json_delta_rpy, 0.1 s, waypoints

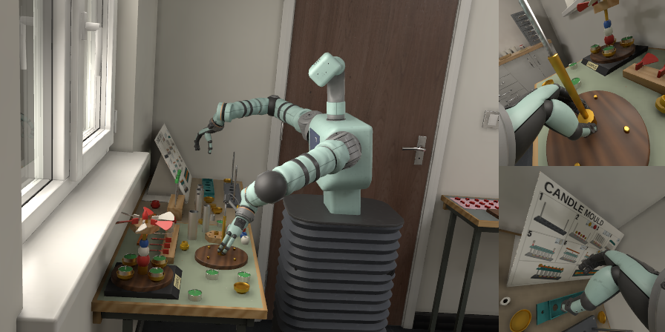R 501 -381 223, 0 0 -100, 70 -71 0, 60, tips 13 3 105, 20 76 105, 5 76 105. L 415 236 35, 42 -4 -91, -10 -100 0, 21, tips 14 -20 105, 20 -53 105, 5 -53 105. Base. Camera 490 1793 689, -9 -97 -23, -99 7 9

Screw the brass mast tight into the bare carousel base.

{"right": {"position": {"x": -0.4, "y": 0.4, "z": 0.4}, "rotation": {"roll": 0.0, "pitch": 0.2, "yaw": 0.5}, "grip": 0.74, "thumb": {"thumb_x": 0.2, "thumb_y": 0.4, "thumb_z": -0.3}, "index": {"index_x": -0.1, "index_y": 0.1, "index_z": 0.0}, "middle": {"middle_x": 0.0, "middle_y": 0.2, "middle_z": 0.0}}, "left": {"position": {"x": -0.6, "y": 1.7, "z": -0.3}, "rotation": {"roll": 0.0, "pitch": 0.1, "yaw": -17.7}, "grip": 0.07, "thumb": {"thumb_x": -3.1, "thumb_y": -19.1, "thumb_z": -5.0}, "index": {"index_x": -1.6, "index_y": 9.4, "index_z": -3.2}, "middle": {"middle_x": -0.2, "middle_y": 7.9, "middle_z": -3.1}}, "base": {"forward": -0.1, "left": -0.1, "turn_left": 0.0}}
